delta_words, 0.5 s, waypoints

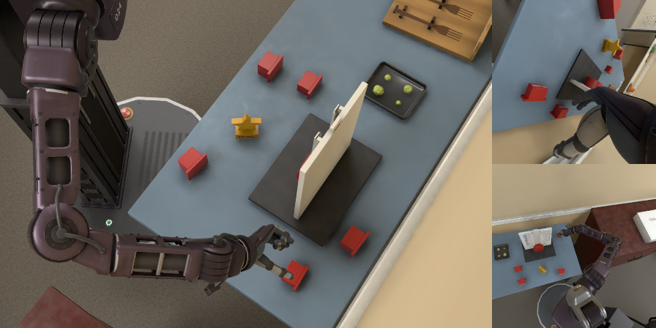R 45 1216 290, 82 52 -25, -1 45 89, 70, tips 13 -2 104, 20 81 106, 5 80 105, -8 34 56, -18 33 50. Base. Camera 1360, -3 93 37, 100 3 0

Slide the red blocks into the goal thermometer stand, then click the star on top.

R right 9 down 84 away 3 tipaway 24 cw 28 tipright 5 open 1t500501500i500501500r500501500l500500500 B500500500
